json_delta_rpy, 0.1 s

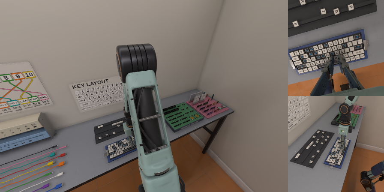R 394 -110 39, -1 0 -100, -16 -99 0, 18. Camera -7 84 716, 68 -47 -56, -57 -82 0

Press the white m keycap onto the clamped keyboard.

{"arm": {"grip": 0.22}}
